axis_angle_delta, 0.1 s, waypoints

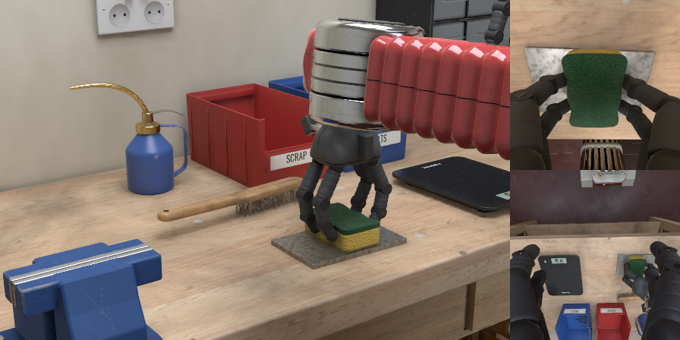R 473 -120 283, 0 0 -100, 0 100 0, 126, tips 18 -74 147, 18 74 147, -18 74 147, -18 -74 147. L 650 42 31, 0 0 -100, -2 -100 0, 52, tips 18 34 146, 18 -34 147, -18 -34 147, -18 34 147. Camera -183 748 459, 79 -53 -31, -56 -83 -1

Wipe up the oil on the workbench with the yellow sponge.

right position: 0.1 0.0 -0.1
left position: -0.2 -2.5 -0.2; rotation: -0.12 0.53 -0.84 0.8; gripper: 3.7; thumb: 0.0 -0.3 0.0; index: 0.0 0.4 0.0; middle: 0.0 0.4 -0.1; ring: 0.0 -0.5 0.0
